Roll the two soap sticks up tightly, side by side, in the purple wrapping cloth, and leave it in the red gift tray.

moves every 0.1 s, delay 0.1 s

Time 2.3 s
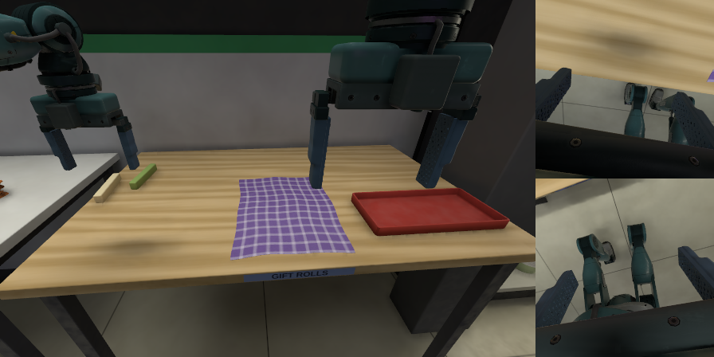C529 R531534303500600501600500501110e597493272 L422551346500600499600500502110e394513279 E499529

hold
R500498500 L500498500
R500494500e500494500 L500494500e500494500
R500487500e500486500 L500487500e500486500
R500481500e500480500 L500480500e500480500
R500476500e500478500 L500476500e501478500
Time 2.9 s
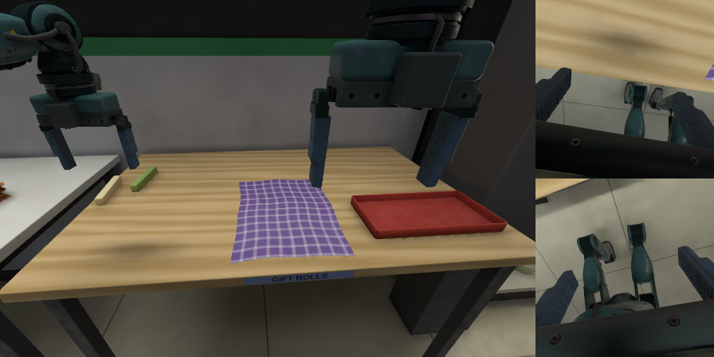C529 R531533303500600501600500501110e597494272 L422551346500600499600500502110e394514279 E499529

R500473500e499477500 L500473500e502477500
R500475500e499478500 L500475500e501478500
R500478500e500479500 L500478500e500479500
R500480500e500479500 L500480500e500479500
R500479500e500479500 L500479500e500479500
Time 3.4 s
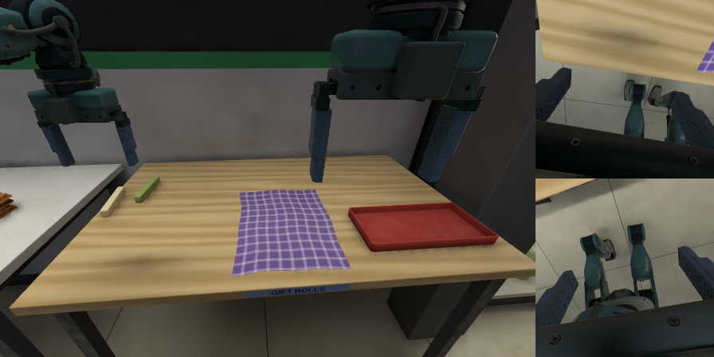C529 R531532303500600501600500501110e597494272 L422549346500600500600500502110e395514279 E499529

R500480500e500479500 L500480500e500479500
R500480500e500479500 L500480500e500479500
R500480500e500479500 L500480500e500479500
R500478500e500479500 L500478500e500479500
R500479500e500479500 L500480500e500479500
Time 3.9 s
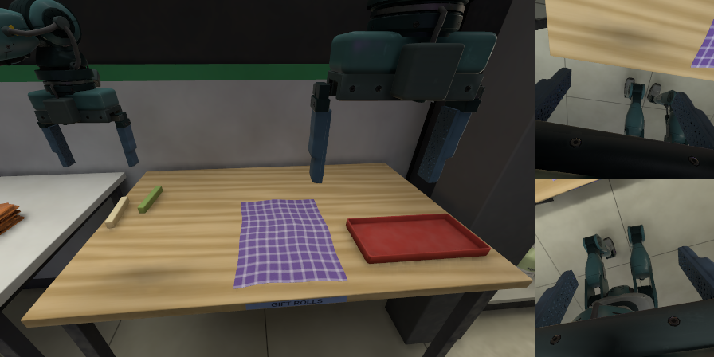C529 R531532303500600500600500501110e597494272 L422549346500600499600500502110e395514279 E499529

R500479500e500479500 L500480500e500479500
R500480500e500479500 L500480500e499480500
R500480500e501479500 L500480500e499480500
R500484500e501480501 L500484500e498480500
R500490500e502485501 L500489500e498485499
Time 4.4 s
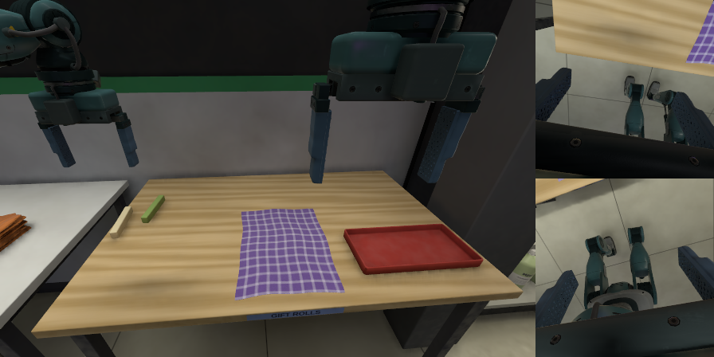C529 R531532303500600501600500502110e597494272 L422550346500600500600500502110e395514279 E499529

R500496500
hold
hold
hold
hold
B501500500
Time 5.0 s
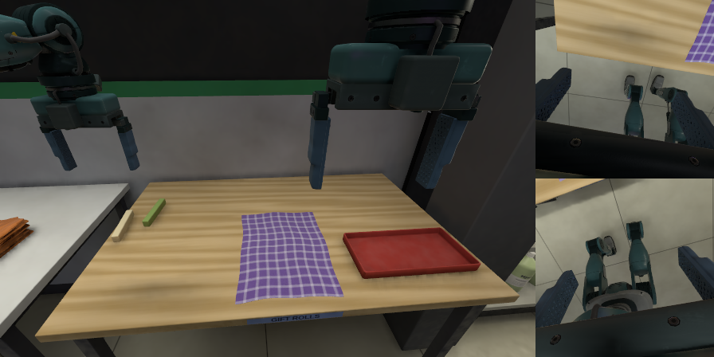C529 R531534303500600500600500501110e597493273 L422551346500600499600500502110e394513279 E499529

B508497501
B519492503
B532486505
L501501503 B544481507
B553478508
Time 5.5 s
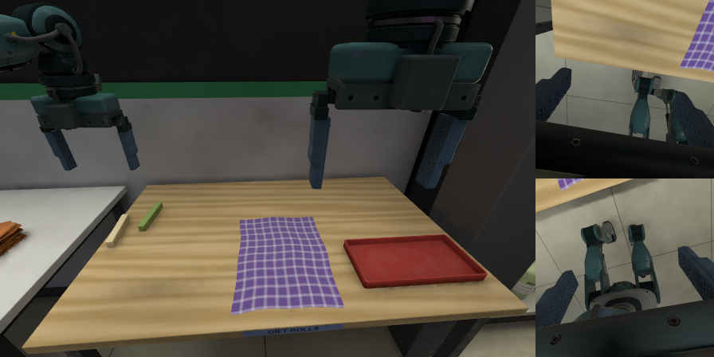C529 R531534303500600501600500501110e596493270 L422551346500600500600500502110e393513277 E499529

B558476509
B559476509
B557477509
B552479509
B543482508
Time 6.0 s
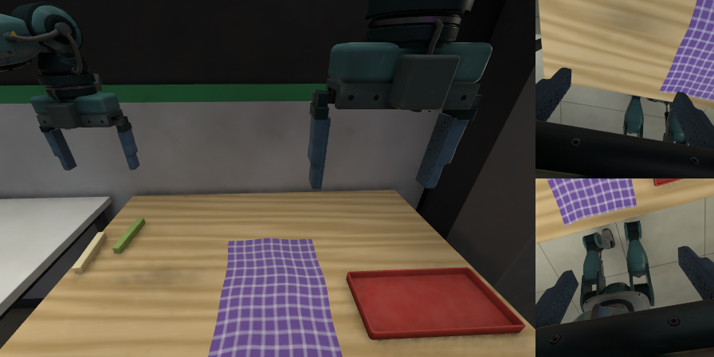C529 R531534303500600500600500501110e596493269 L422551346500600499600500502110e393513276 E499529

B533486505
B521491503
hold
hold
hold
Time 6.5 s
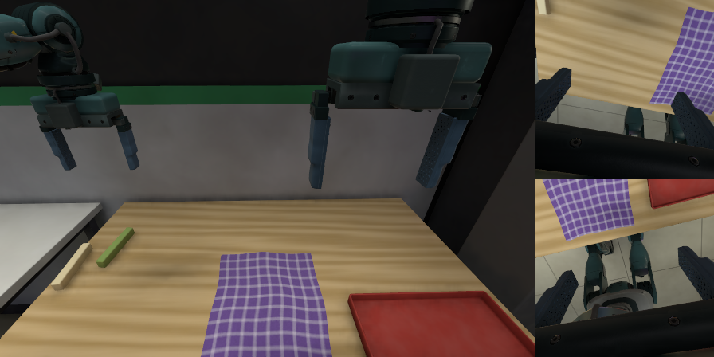C529 R531534303500600500600500501110e597493272 L422551346500600499600500502110e394513278 E499529

hold
hold
hold
hold
hold
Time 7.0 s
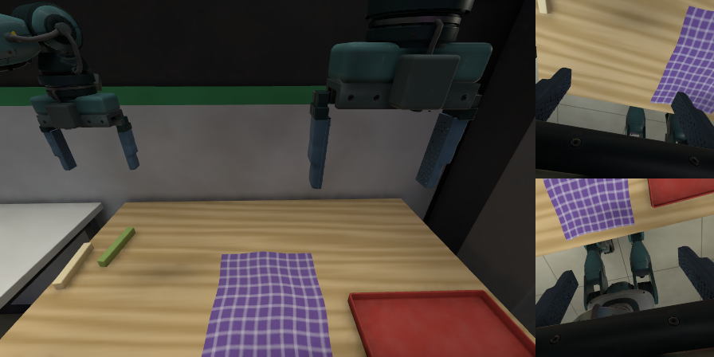C529 R531534303500600501600500501110e597493272 L422551346500600499600500502110e394513279 E499529

hold
E500503
E501520
E502544
E503564
E503565
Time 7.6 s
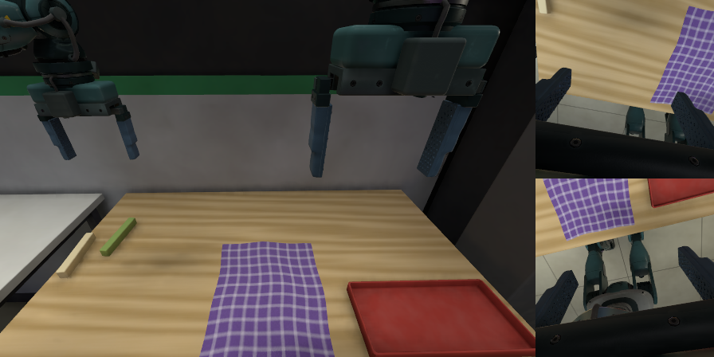C533 R531532303500600501600500501110e597492272 L423550346500600499600500502110e394512279 E499533

E502545
hold
hold
hold
hold
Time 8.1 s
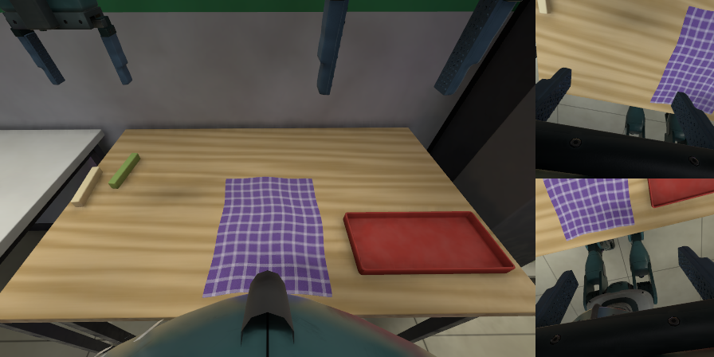C546 R532527304500600501600500500110e598487273 L424545349500600499600500501110e395507282 E500546

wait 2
R484504494495503509500
R466507488489506519500
R448504482482511529500e506515513
R437498479476515536500e509519514
R436486480471520538500e510523515
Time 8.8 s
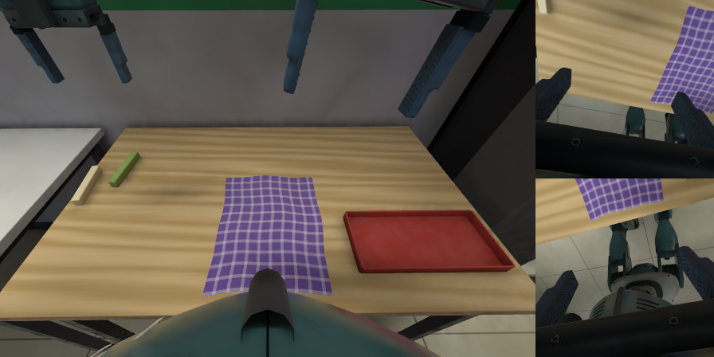C546 R519529300476596488597523490110e599490276 L424545349500600499600500501110e395507282 E500546

R442476485468522536500e512525515
R452468493465524533500e511525513
R461463502463525530500e511525511
R470461513461525527500e511525510
R478462523460525524500e510524509
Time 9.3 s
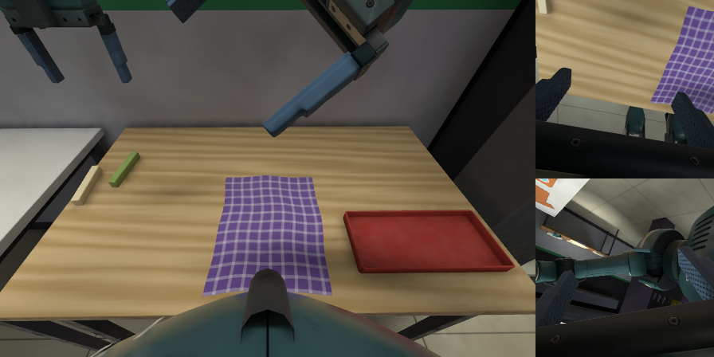C546 R491517294419548467556550434110e604502283 L424545349500600500600500501110e395507282 E500546

R487468532459525521500e510525507
R494474539457525519500e510526506
R501483545456524518500e509526506
R507492550456523516500
R512504552456523513500
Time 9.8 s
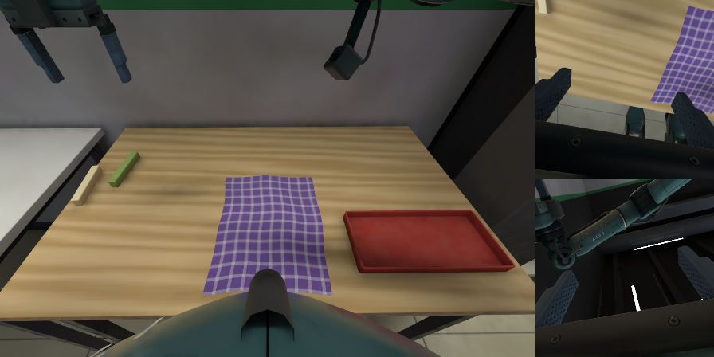C546 R485501311400496494506496400110e609514287 L424545349500600499600500501110e395507282 E500546

R517515553455523511500
R521527551455523510500
R524537547454523509500
R527549541454523507500
R530558533454523505500
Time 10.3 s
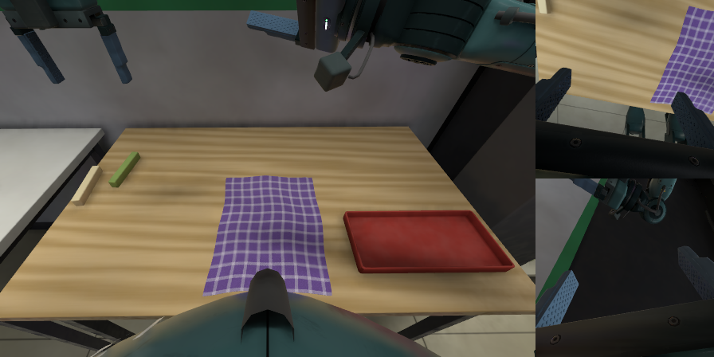C546 R494511338410491543479423440110e613529289 L424545349500600499600500501110e395507282 E500546

R532567523454523503500
R533573513454522502500
R534577501454522499500
R535578489455521497500
R535575476456520495500
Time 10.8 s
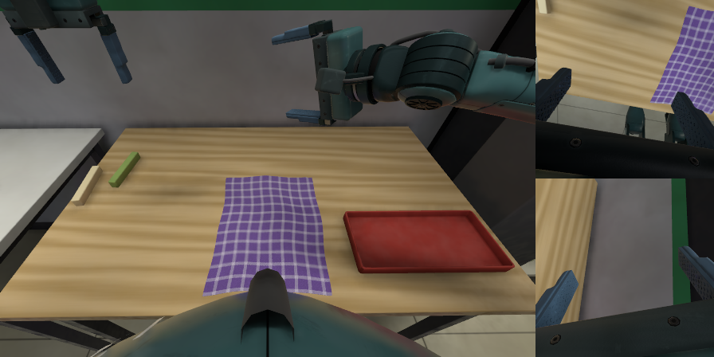C546 R511546348433535566477406527110e617536285 L424545349500600499600500501110e395507282 E500546

R535571466458519493500e507500492
R536565456459517491500
R536559448460516489500
R537551441461514486500
R537542438463512485500
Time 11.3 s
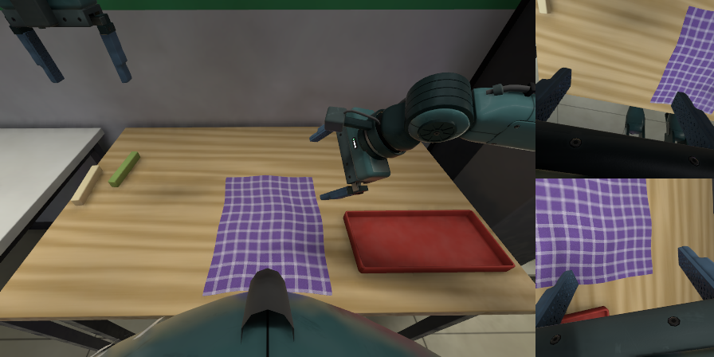C546 R529582329460584537489455589110e621537281 L424544349500600499600500501110e395507282 E500546

R530528449471509487500
R520516464481506491500
R510507482491503495500
hold
hold
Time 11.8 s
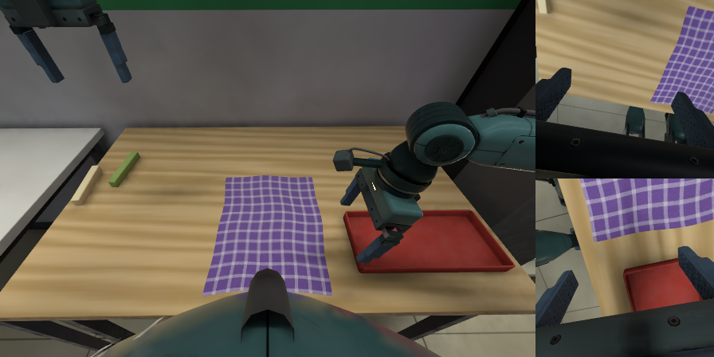C546 R543596306480598501500499600110e623539278 L424544349500600499600500501110e395507282 E500546

R500500501
hold
L502501500500499499500
L506504501500498496500
L512509502500496492500
R500500500499500500500 L519513504499492487500
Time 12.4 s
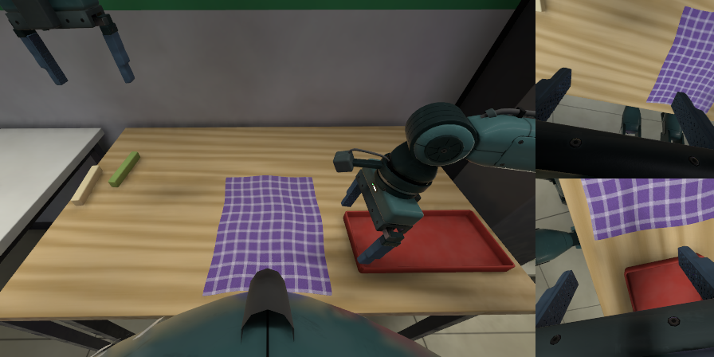C546 R543596306480598501500499600110e623539278 L426545349504600500600496503110e395507282 E500546

L526516504498489482500
L532516504497486478500
L537514504495482474500
L540510506491478470500
L540505507487474466500
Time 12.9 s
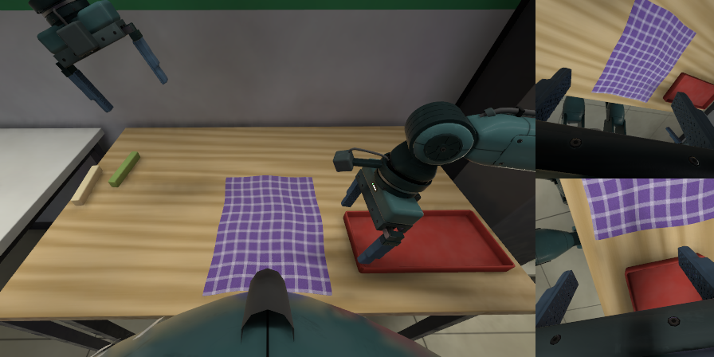C546 R543596306480598500500500600110e623539278 L441553351540591500588461528110e391515283 E500546

L537499509482470463500
L532491512477466460500e485533494
L523485518472463458500e485536493
L510480524466462455500
L494478530460462453500
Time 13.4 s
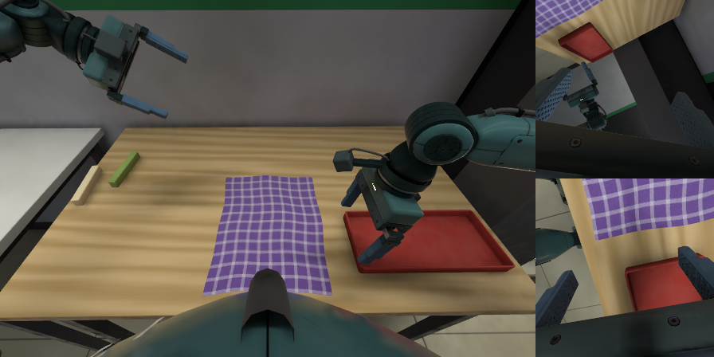C546 R543596306480598500500500600110e623539278 L458550358588547513517446583110e385530282 E500546

L476480536456462451500e485530483
Re500496500 L459486540453462449500e485529478
L442496540450463447500e486528477
L428509537450465445500e487525475
L418523531450466444500e488521474
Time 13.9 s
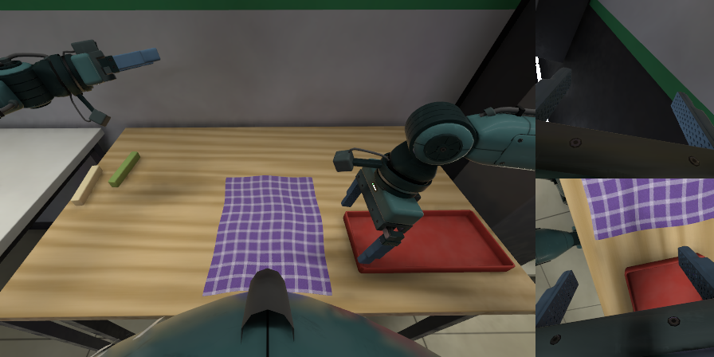C546 R543596306480598500500500600110e623538278 L438543377579494561447544573110e378545272 E500546

L414537522452467443500
L413548511455467443500
L417557499457467445500
L424562487460467447500
L434564476464467449500
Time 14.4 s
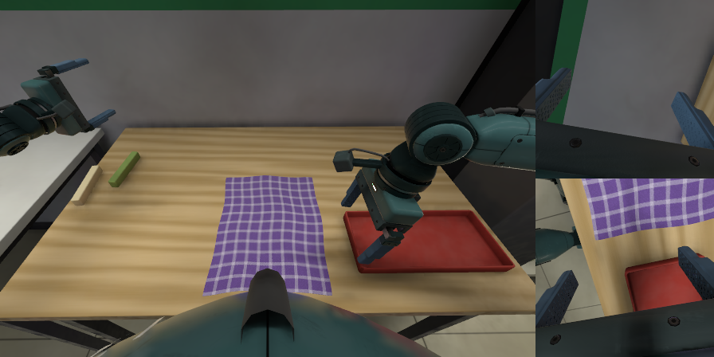C546 R543596306480598500500500600110e623538278 L394566383524509597514598488110e372552258 E500546

L444564468467468453500
L454559462470468458500
L465553458473469462500
L475547456475471467500
L482539458478474472500
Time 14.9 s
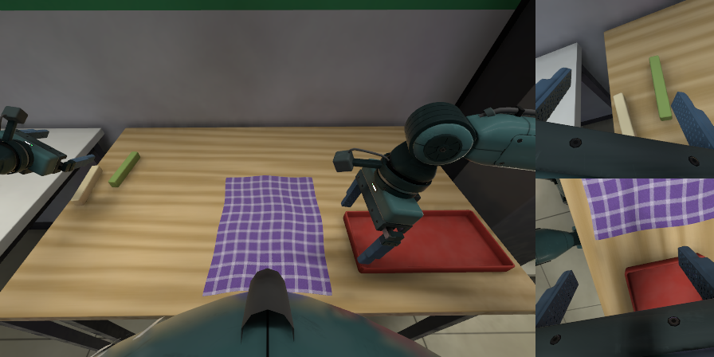C546 R543596306480598500500500600110e623538278 L370597364494554584588542479110e369551246 E500546

L488532461481477476500
L493525465484480481500
L497519471486484485500
L499513477489488489500
L500508485493492493500
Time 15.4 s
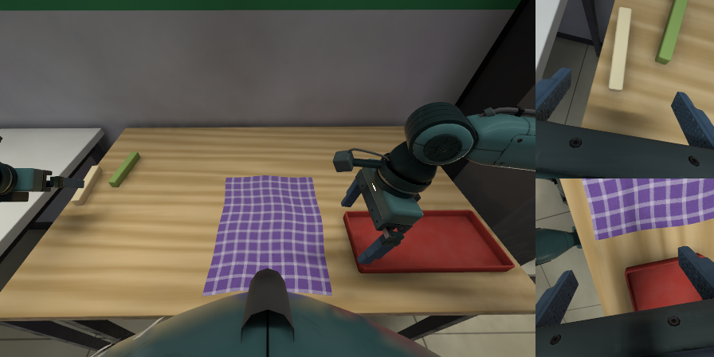C546 R543596306480598500500500600110e623538278 L365610346492579560600504508110e368546241 E500546

L500504492496496496500
L500502497
hold
hold
L498503510500500501460
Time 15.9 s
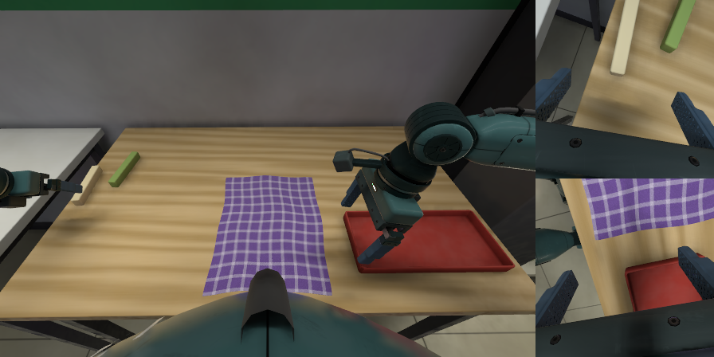C546 R543596306480598500500500600110e623538278 L365612342493583556599500513110e367545240 E500546

L496507522500499501460
L494513535500499500460
L492518541500500500460
L492524540500500500466
L493527533
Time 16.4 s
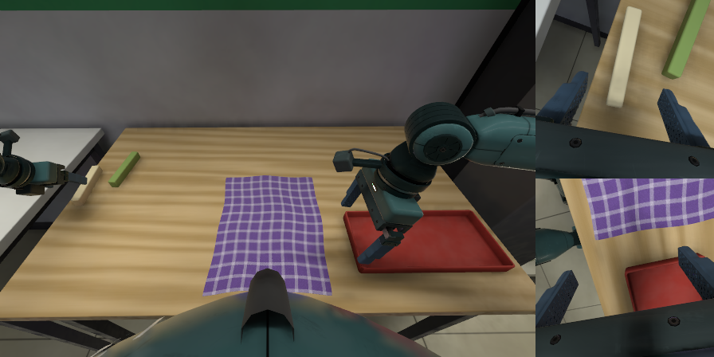C546 R543596306480598500500500600110e623538278 L362618357493583556599500514073e371556251 E500546

L496529522501499501500
L498527512
L499520504
L499511501500500501460
L499505500500500500460
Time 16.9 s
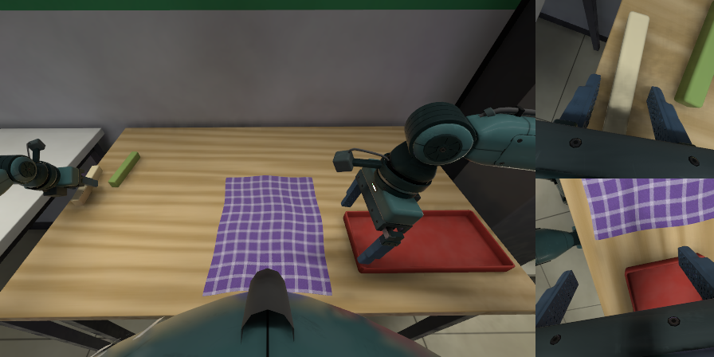C546 R543596306480598500500500600110e623538278 L361631365492582556599500515048e378567263 E500546

L500503500500500500460
L500501500500500500465
hold
hold
L500492500
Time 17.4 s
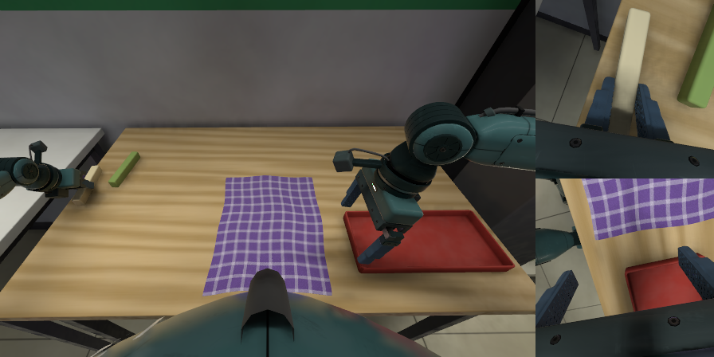C546 R543596306480598500500500600110e623538278 L360632365491582556599501514023e378568263 E500546

L501483500
L510471500500502500500
L523467498500505500500
L542472496500508500500
L558483495500509500500
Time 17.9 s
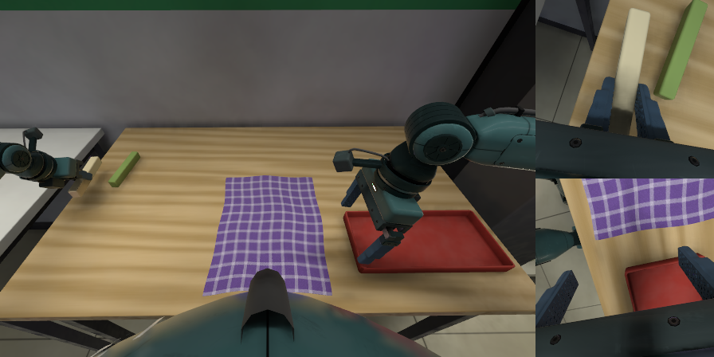C546 R543596306480598500500500600110e623538278 L367621365494583556599501510023e376564261 E500546

L566494495500510500500e499498499
L563501495500510500500e501501502
L548505496500508499500
L530506497500506499500
L513504499
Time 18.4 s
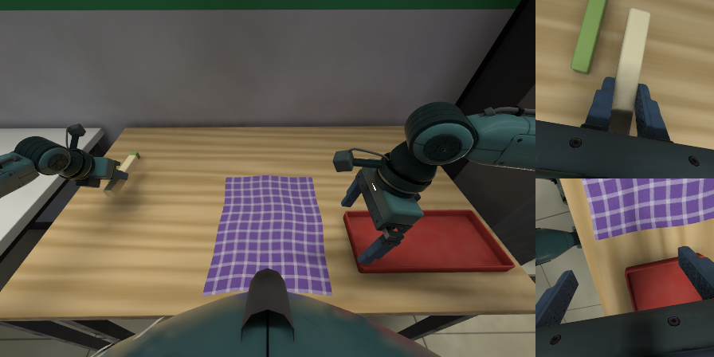C546 R543596306480598500500500600110e623538278 L396619363503583556600501494023e375563260 E500546

L504501500
L500500500
hold
L499500501
L497501508
L495502517
L492504528
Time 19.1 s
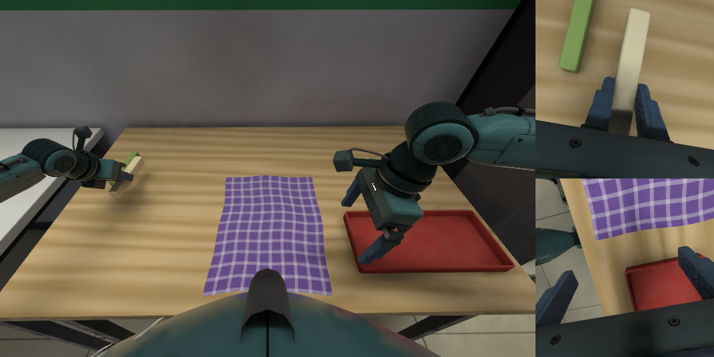C546 R543596306480598500500500600110e623538278 L398620364504583556600500492023e376564261 E500546

L490507535
L489513536
L490518531501499501500
L493521521
L496520512500499500510
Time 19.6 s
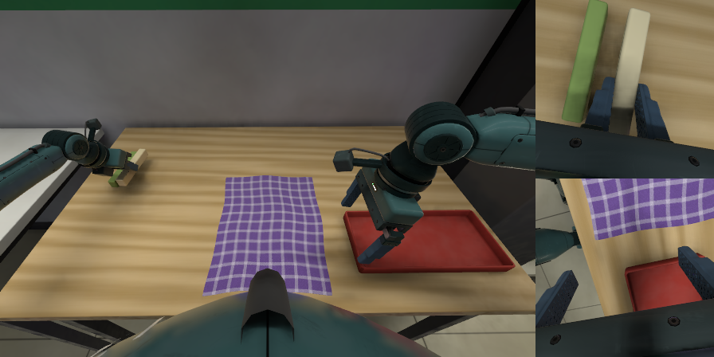C546 R543596306480598500500500600110e623538278 L393626379504583556600500493023e386570275 E500546

L498514505500499500509
L499507501
hold
hold
hold
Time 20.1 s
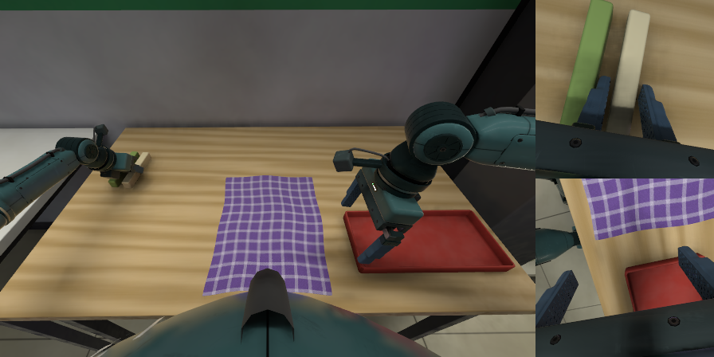C546 R543596306480598500500500600110e623538278 L391632383503583556600501494032e389573278 E500546

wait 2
L500492500
L500484500
L498479501
L497481501500501500540
L494487502500501500540
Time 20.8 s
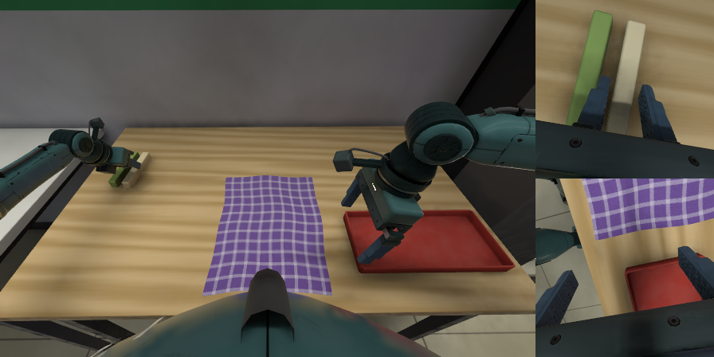C546 R543596306480598500500500600110e623538278 L391626383503583556600501494032e388571278 E500546

L493494503500501499540
L492501504500500499540
L491505504500500500535
L493509503
L495513503
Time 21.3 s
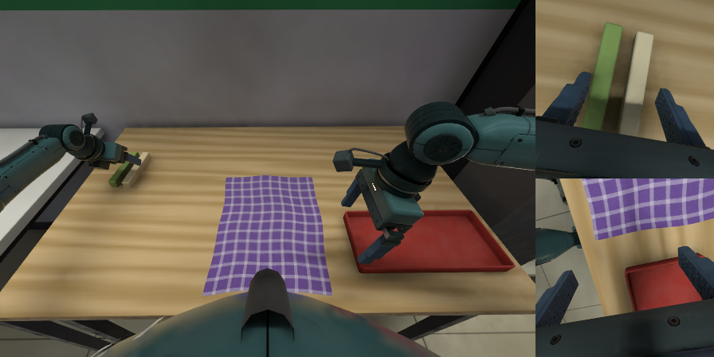C546 R543596306480598500500500600110e623538278 L387625384504583556600500493076e389570279 E500546

L498519501
L499521500
L500516500
L500507500500500499460
L500502500500500500460
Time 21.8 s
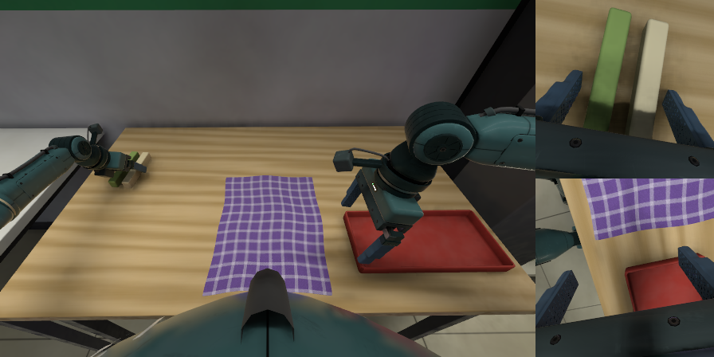C546 R543596306480598500500500600110e623538278 L386633385504583556600500493089e392573281 E500546

L500501500500500500460
L500501500500500500460
L500500500500500500460
L500500500500500500460
L500500500500500500460
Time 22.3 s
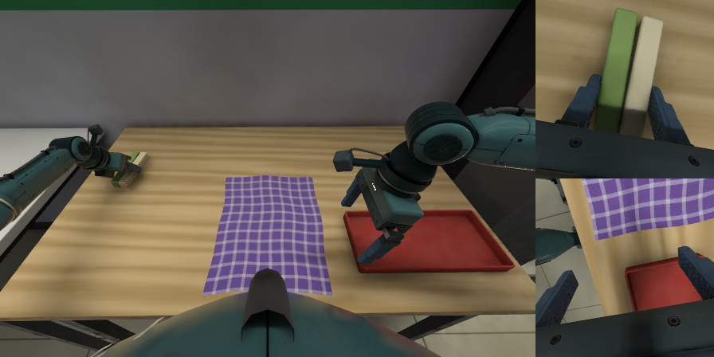C546 R543596306480598500500500600110e623538278 L386633385504583556600500493048e392573281 E500546

L500500500500500500460
L500500500500500500460
L500500500500500500460
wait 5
L500494500e496494499
L500486500500501500500
L503477499500505500500
L511474495500511500500
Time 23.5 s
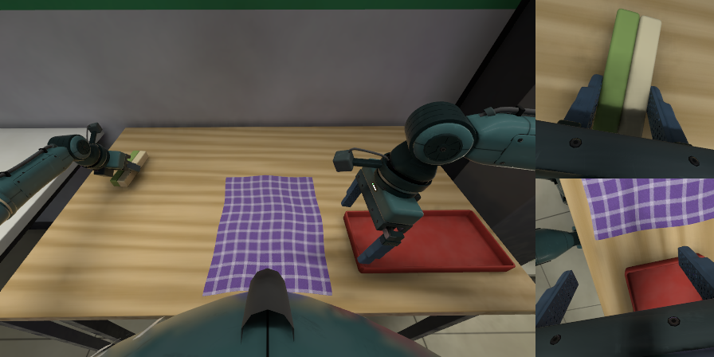C546 R543596306480598500500500600110e623538278 L386631385504583556600500492048e391571281 E500546

L526475487501518500500
L542479480501524500500
L554485473500525500500
L561489470500523500500
L563492468500520499500
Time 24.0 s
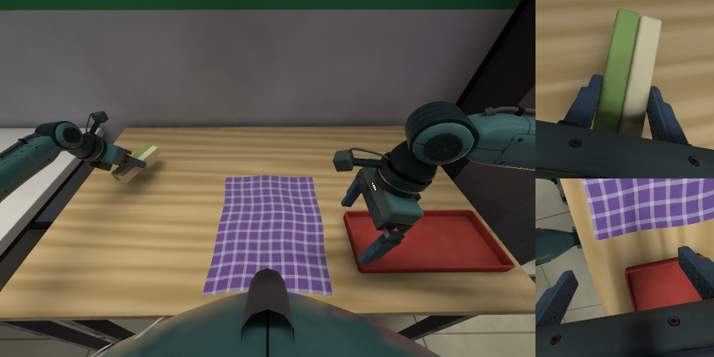C546 R543596306480598500500500600110e623538278 L402620377522582552592500461048e385569274 E500546

L564494468500518499500e494497492
L563495468499517500500e498499496
L564496468500517500500e501502500
L563498468500516499500
L563498468500516499500
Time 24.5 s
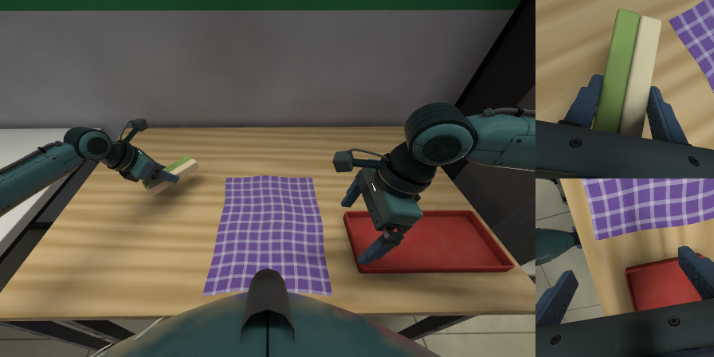C546 R543596306480598500500500600110e623538278 L435617361538583542574500433048e382569271 E500546

L563499468500516500500
L563500468500516500500
L562500468500517500500
L561501468500518500500
L561503468500519499500
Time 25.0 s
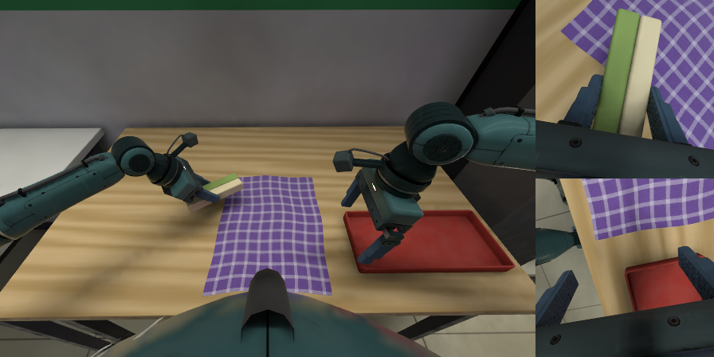C546 R543596306480598500500500600110e623538278 L468617345548583529552500414048e389574276 E500546

L560505468500521499500
L556507469500524500500e530509522
L548509473500525500500
L531509482500521500500
L515507490500515500500
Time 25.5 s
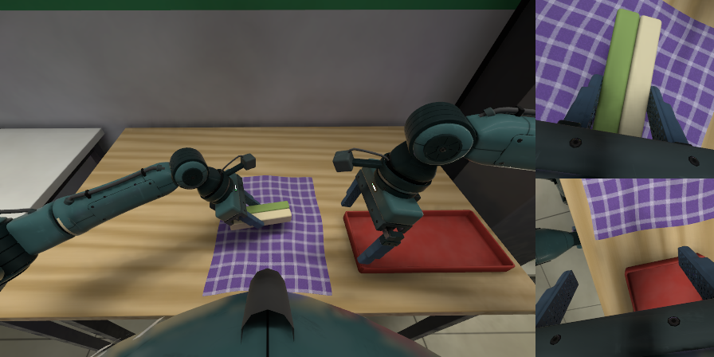C546 R543596306480598500500500600110e623538278 L498620329556583508514500401048e403580286 E500546

L505503496500508500500
hold
L500499500
hold
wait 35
L500507500
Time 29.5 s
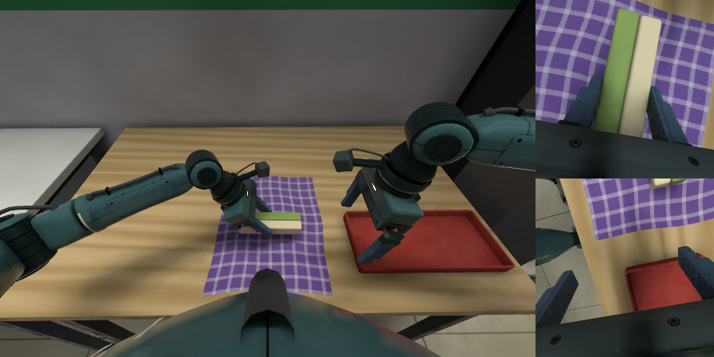C546 R543596306480598500500500600110e623538278 L502622326556583500500500400048e407581288 E500546

L500515500
L500522500
L500522500
L500515500
L500507500500500500512
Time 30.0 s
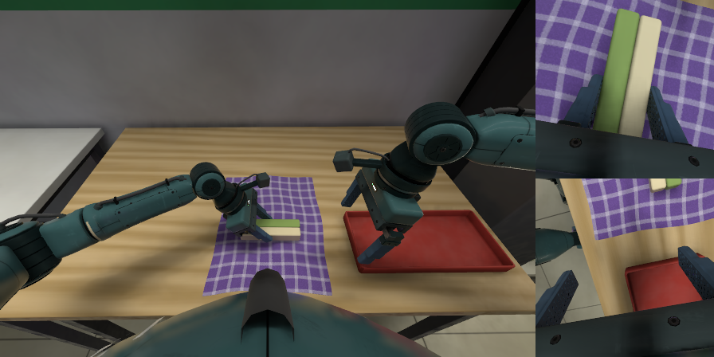C546 R543596306480598500500500600110e623538278 L502631326556583500500500400048e408584287 E500546

L500501500
L500501500
L499501500
hold
hold
hold
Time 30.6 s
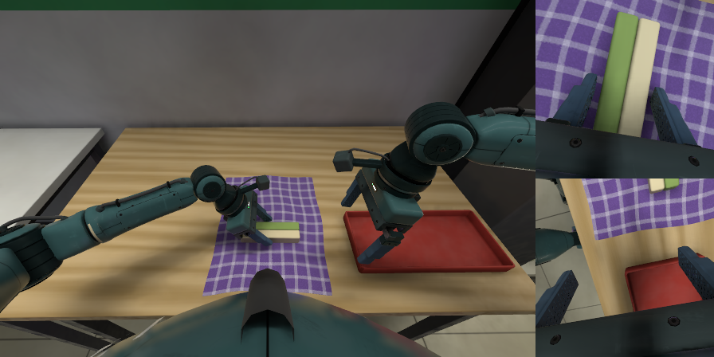C546 R543596306480598500500500600110e623538278 L502632326556583500500500400060e408585286 E500546

hold
R498510495500500499460 L500491500
R495522490500500498460 L498482498500500502500
R491534484500500496460 L492476489500500508500
R486541482501499495460 L483478477500500515464
R480543483501499495460 L473486461500500520500
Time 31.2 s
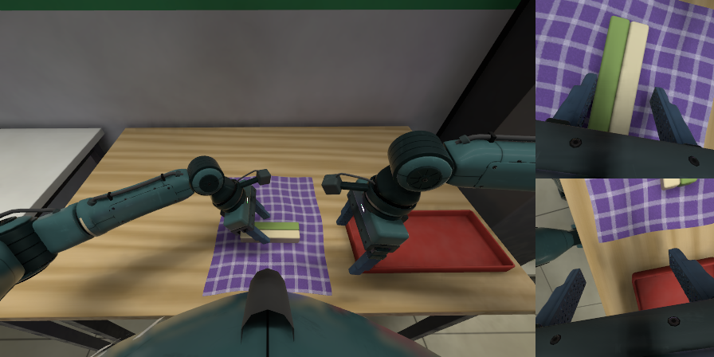C546 R540607302484599500500500600087e621541281 L500625323550587500500500400060e407582288 E500546

R476542486500500495460 L466498450500499522500
R472538489500500495460e463520532 L463510446500499523500
R470534492500500495460 L465517451500500523500
R474524496501500496500 L475517466500500519500
R483515499 L487513481499500513500
